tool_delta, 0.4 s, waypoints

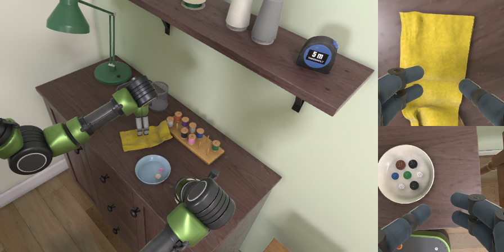R 86 700 379, 25 93 26, 73 -1 -68, 22, tips 0 -20 145, 12 19 147, -12 19 147. L -113 768 728, 0 100 0, -28 0 96, 39, tips 0 29 145, 12 -27 147, -12 -27 147. Camera 823, 6 72 70, 100 -8 0

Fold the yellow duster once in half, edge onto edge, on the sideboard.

R500500500500500500501t500499500i500500500m500500500 L501501500500499500508t500518500i500510502m500510502
